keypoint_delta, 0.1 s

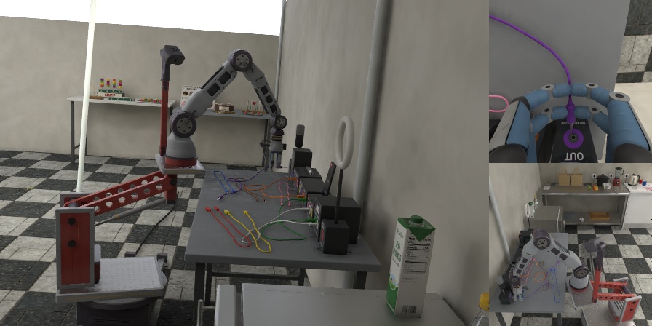R 201 576 2547, 0 100 0, -2 0 100, 0, tips 18 -7 132, 18 6 132, -18 12 130, -18 -12 131. Base. Camera 1420, 1 21 98, 100 -7 0

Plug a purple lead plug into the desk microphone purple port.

R508500502496500500496500500t500524477i500464462m500466468r500534469 B500500500
